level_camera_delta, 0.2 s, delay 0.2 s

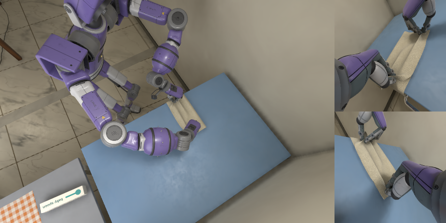R 138 986 273, 14 99 0, 50 -7 87, 0, tips 15 30 123, 20 44 123, 5 43 124, -12 47 122. L 58 986 452, 5 100 -1, -99 5 11, 0, tips 16 -29 123, 22 -42 123, 4 -44 124, -13 -47 121. Base. Camera 1785, 1 93 36, 100 -1 0

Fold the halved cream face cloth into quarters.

R498500497499500501533t500493501i501528502m499527501r499524500 L494500501500500501551t499517500i501462503m500467501r500469502 B500500500
